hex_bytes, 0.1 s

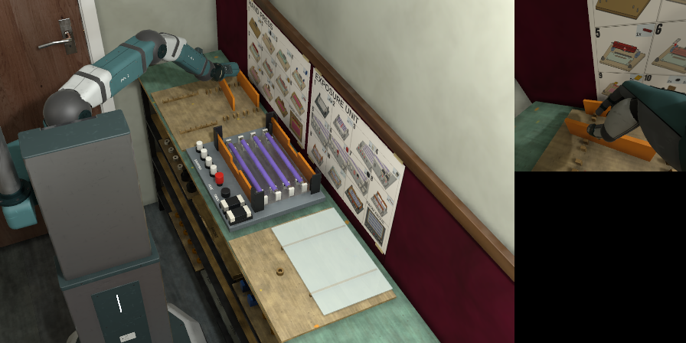R -119 1300 1930, -22 72 66, 95 0 32, 12, tips 15 27 124, 16 66 125, 6 44 74. Base. Camera 2225, 0 68 73, 100 0 0

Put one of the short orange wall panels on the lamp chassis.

7DC7FE81D800800800DE6800800800800800800800800800800800800
